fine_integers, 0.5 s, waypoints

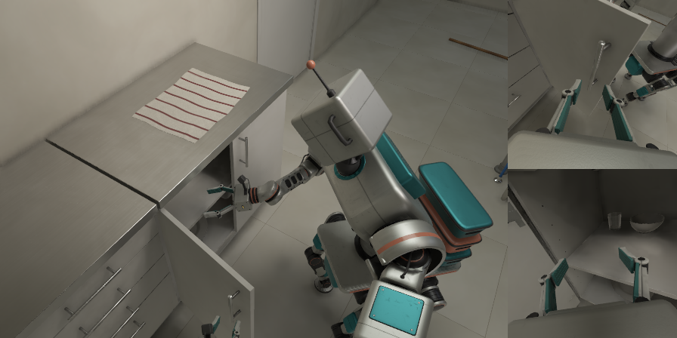R 655 -293 131, 93 -24 -27, -24 -97 0, 112. L 665 255 219, -34 -74 -58, -91 42 -1, 50. Camera 689 759 1375, -14 -69 -71, -98 21 0
65492,-29343,13098,23739,-2896,17948,11196,66461,25513,21874,12113,-19084,6348,4975

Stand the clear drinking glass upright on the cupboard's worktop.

79928,-38419,11350,22478,-5504,16715,11197,66472,25546,21728,12123,-19040,6284,4975
